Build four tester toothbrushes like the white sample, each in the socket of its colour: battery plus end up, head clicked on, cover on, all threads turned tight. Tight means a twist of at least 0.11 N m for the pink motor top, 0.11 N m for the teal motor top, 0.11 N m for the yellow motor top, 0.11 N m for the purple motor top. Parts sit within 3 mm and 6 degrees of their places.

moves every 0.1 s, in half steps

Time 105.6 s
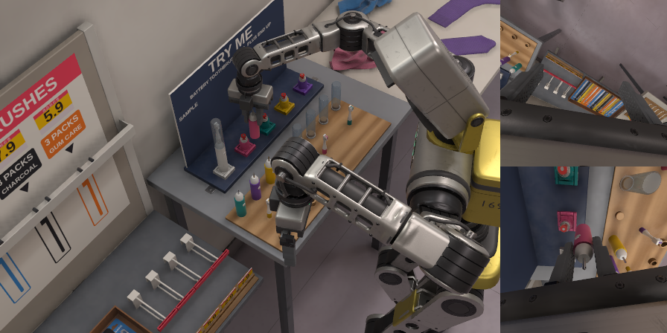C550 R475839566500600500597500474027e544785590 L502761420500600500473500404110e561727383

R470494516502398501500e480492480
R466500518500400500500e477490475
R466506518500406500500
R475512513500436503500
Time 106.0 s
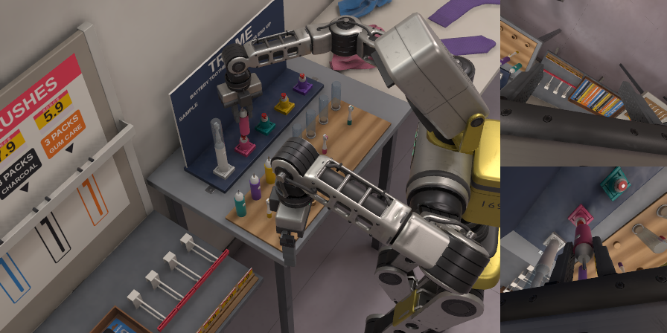C550 R468840570500600500590500544027e539784585 L502761420500600500473500404110e561727383

R488516508502468501500
R495510503500488500500
hold
R500502500
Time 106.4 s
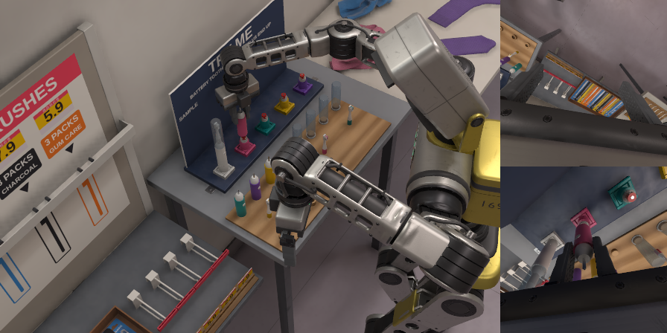C550 R467842571500600500586500551027e538785583 L502761420500600500473500404110e561727383

hold
hold
hold
R501514498
R501530498501500498500
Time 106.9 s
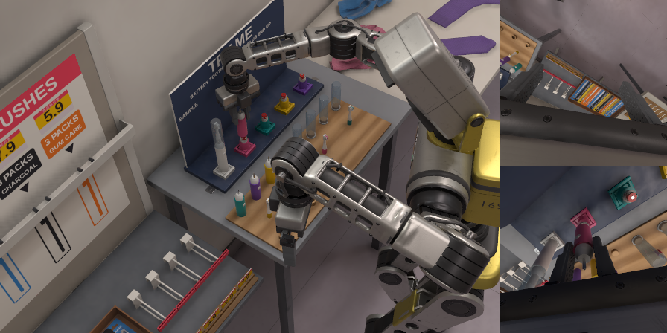C550 R467843571500600500586500551027e538786583 L502761420500600500473500404110e561727383

R500528500
R500518500
R502512501
R502508501
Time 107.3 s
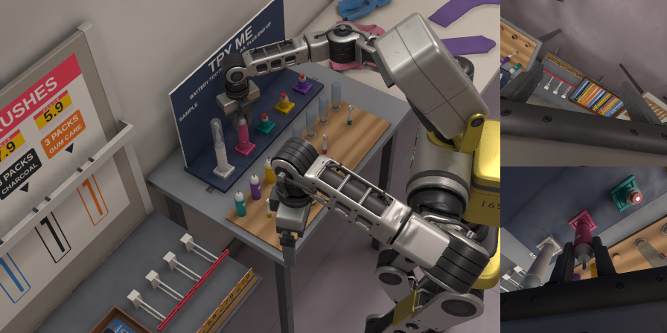C550 R468848571501600500586499551027e538788583 L502761420500600500473500404110e561727383

R500504500
hold
hold
R500502500500544500500
R500502500500588500500
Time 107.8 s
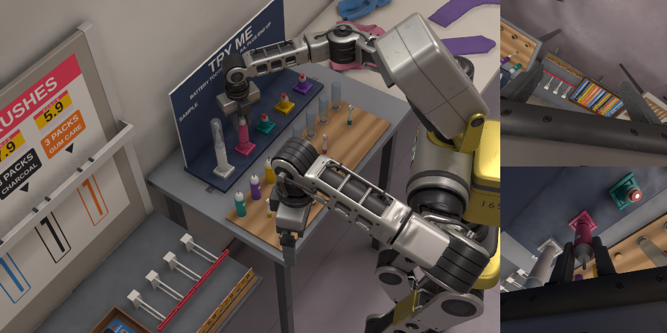C550 R467848571501600500592499539027e538789583 L502761420500600500473500404110e561727383

R500502500500604500500e500498500
R499502502500606500500
R499502502500606500500
R500502500500606500500
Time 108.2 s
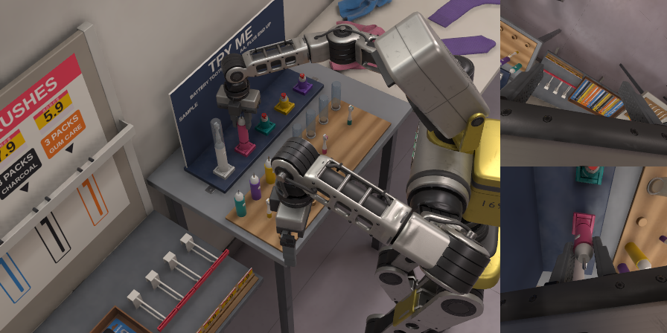C550 R467848571501600499592499461027e538789582 L502761419500600500473500404110e561727383

R500502500500606500500e505498504
R499502502500604500500
R499502502500604500500
R500502500500606500500
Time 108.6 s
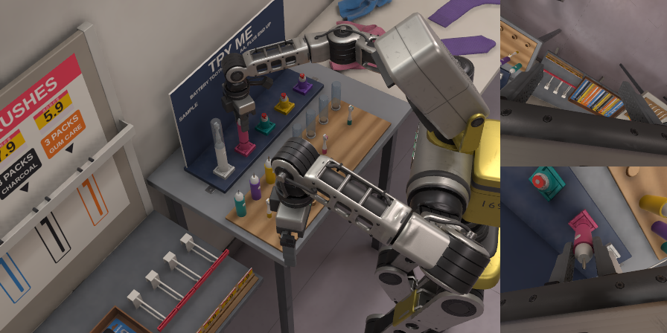C550 R467848570500600499536499407027e538789583 L502761419500600500473500404110e561727383

R500502500502606501500e502496504
R499502502500606500500
R499502502500606500500
R500502500501606498500
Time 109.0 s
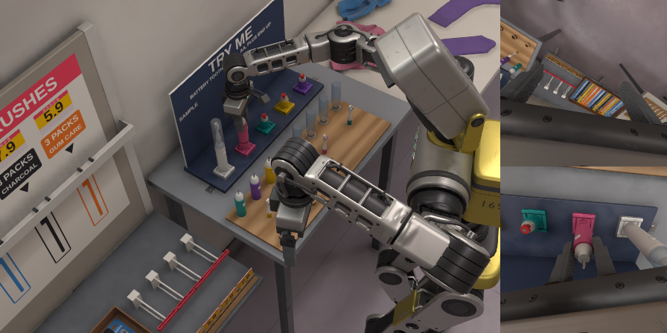C550 R467848570499600499457499410027e539789583 L502761419500600500473500404110e561727383

R500502500501606498500
R502502501500606500500e500494503
R502502501500604500500
R500502503501590498510
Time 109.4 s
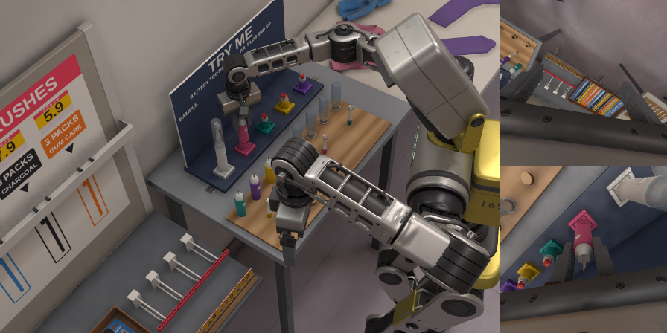C550 R467848571499600499405499468027e539789584 L502761420500600500473500404110e561727383

R499502502501516498509
R498500499500436500500
R501498498500402500500
R501498498500396500500
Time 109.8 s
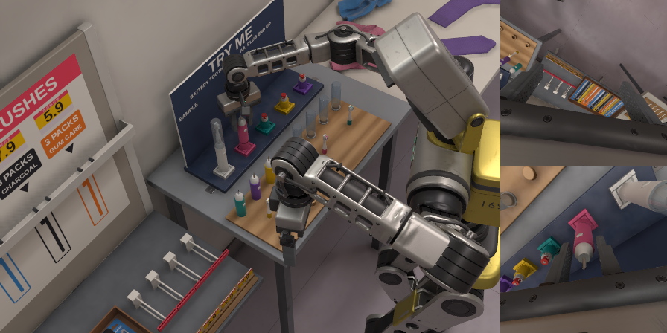C550 R467849571499600500417499445036e539789583 L502761420500600500473500404110e561727383

R498500499500394500500e503494500
R498500499500394500500
R500500500500394500500
R500500500500394500500
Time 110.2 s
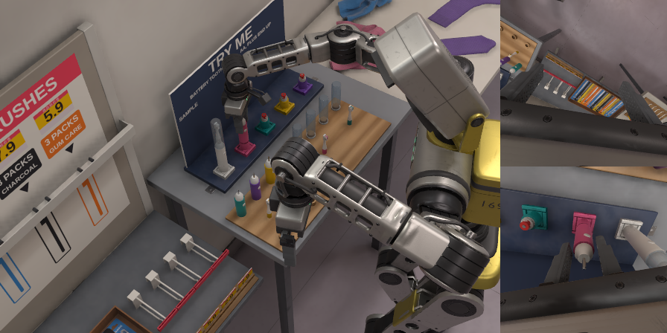C550 R467849570500600499483499402036e538789583 L502761420500600500473500404110e561727383

R502500501500394500500
R500500500500394500500e498494499
R500500500500396500500
R500500500500396500500
